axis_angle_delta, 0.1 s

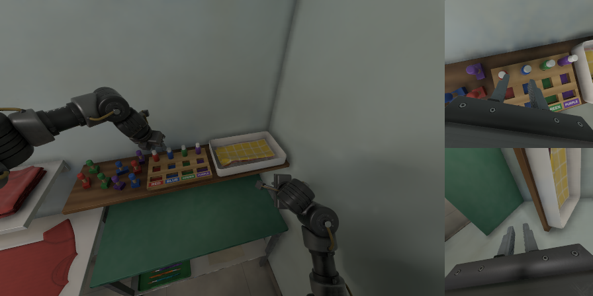R 534 -205 1084, 67 -4 -74, 74 -3 67, 18. L 682 274 1165, 45 -8 -89, -18 -98 0, 40. Base. Head 0 41. Camera 134 0 1643, 75 0 -66, 0 -100 0

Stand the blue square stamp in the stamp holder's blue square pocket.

right position: 0.0 0.0 0.0
left position: -2.1 1.7 0.2; rotation: -0.09 0.99 -0.13 0.1
base: 0.0 0.0 0.0
